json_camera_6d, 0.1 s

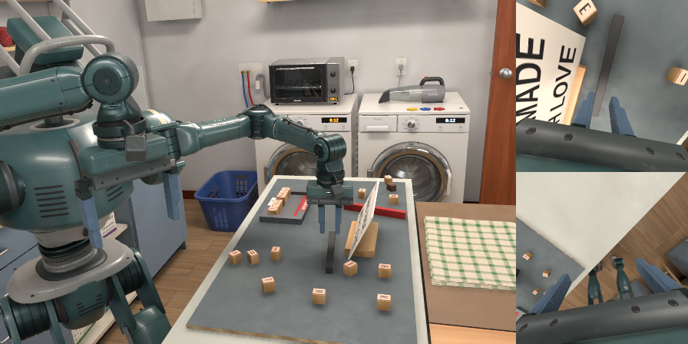R -175 75 679, 7 94 33, -76 26 -59, 110. L 180 140 1183, 5 94 33, -98 -2 19, 26. Base. Camera 1456, -7 -94 -33
{"right": {"position": [-0.175, 0.075, 0.679], "rotation": [0.642, 0.211, -0.737, -0.763, 0.260, -0.591], "gripper": 0.110}, "left": {"position": [0.180, 0.140, 1.183], "rotation": [-0.185, 0.336, -0.924, -0.981, -0.016, 0.191], "gripper": 0.026}, "base": [0.000, 0.000, 0.000]}

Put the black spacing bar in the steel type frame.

{"right": {"position": [-0.175, 0.075, 0.679], "rotation": [0.642, 0.211, -0.737, -0.763, 0.260, -0.591], "gripper": 0.110}, "left": {"position": [0.182, 0.142, 1.178], "rotation": [-0.186, 0.332, -0.925, -0.981, -0.013, 0.193], "gripper": 0.026}, "base": [0.000, 0.000, 0.000]}
